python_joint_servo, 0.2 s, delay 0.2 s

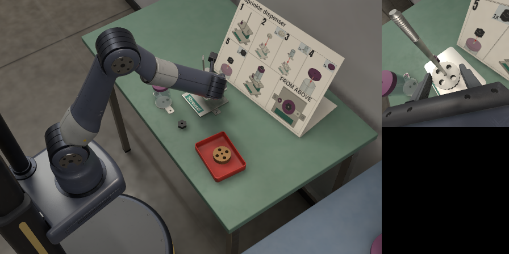R joints 24 39 89 55 59 65, 556 -49 95, 38 60 -70, 84 -54 0, 62. Torso joints 426. Camera -182 -879 1361, 37 46 -81, 73 -68 -5
arm.servo_j([0.420, 0.677, 1.562, 0.965, 1.030, 1.137])
arm.gripper.move(0.062)
torso.move(0.426)

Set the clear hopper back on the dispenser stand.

arm.servo_j([0.451, 0.657, 1.559, 0.941, 1.066, 1.147])
arm.gripper.move(0.079)
